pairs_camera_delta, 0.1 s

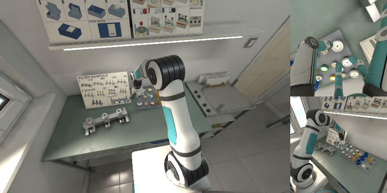R -60 23 917, 0 66 75, -25 -72 64, 54, tips 0 -35 146, 113 -36 129, 21 28 147, -20 29 147, -113 -37 129. Base. Camera 817, 0 -66 -75

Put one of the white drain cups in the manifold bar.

position x=+6 y=-5 z=+7 rotation rx=+0.5 ry=+0.2 rz=+0.2 grip=+1 thumb thumb_x=+0 thumb_y=+0 thumb_z=+0 index index_x=+0 index_y=+0 index_z=+0 middle middle_x=+0 middle_y=+0 middle_z=+0 ring ring_x=+0 ring_y=+0 ring_z=+0 little little_x=+0 little_y=+0 little_z=+0
